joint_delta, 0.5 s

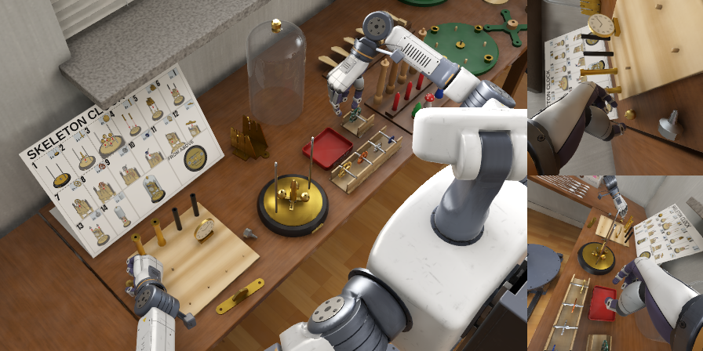R joints 41 51 -24 85 95 -97 -52, 510 -325 205, -17 5 -98, 26 97 0, 18, tips 15 24 124, 15 70 125, 7 43 74, -10 40 66, -21 39 59. L joints 39 63 -70 98 14 -21 0, 592 338 52, 61 36 -71, -50 86 0, 22, tips 15 -21 124, 15 -73 125, 7 -44 74, -10 -40 66, -22 -39 60. Torso joints 718. Base. Camera -84 528 1322, 43 -40 -81, -70 -71 -2

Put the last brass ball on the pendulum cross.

R501499500499500500500501t500500500i500499500m500500500r500500500l500500500 L495479500459493521497501t500500500i500501500m500501499r500500500l500500500
